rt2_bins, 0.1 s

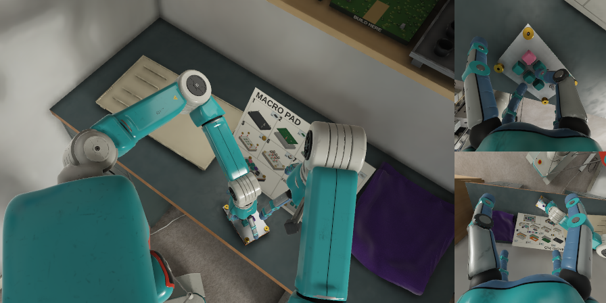R 418 35 559, 0 0 -100, -1 100 0, 126, tips 0 -73 123, 72 0 123, 0 72 123, -72 0 123. L 392 215 53, 5 2 -100, 96 26 5, 22, tips 0 19 123, 82 0 119, 0 -16 123, -83 0 118. Base. Camera 194 -184 1245, 15 46 -88, 97 -25 4

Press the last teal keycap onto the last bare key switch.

0 128 128 128 128 128 128 0 128 128 128 128 128 128 128 128 128 128 128 128 128 128 128 128 128 128 199 128 125 128 131 128 125 128 128 128 125 128 125 128 128 128
